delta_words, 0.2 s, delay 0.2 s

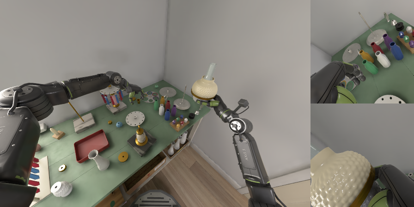R 258 375 452, -82 11 57, 57 0 82, 72, tips 15 5 124, 23 91 125, 5 93 125, -10 43 56, -22 41 51. L -120 454 516, 1 100 -1, -73 0 -69, 61, tips 15 -9 125, 24 -85 125, 6 -85 125, -10 -40 66, -21 -39 59. Base. Head 1 43. Camera 666, 0 68 73, 100 0 0

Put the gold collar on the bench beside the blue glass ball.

R up 2 near 1 tipaway 0 close 15t506556483i497469497m501469493r499499500l500500500 L right 34 up 3 near 30 cw 30 open 1t500500500i500500500m500499500r500500499l500500500 E500500
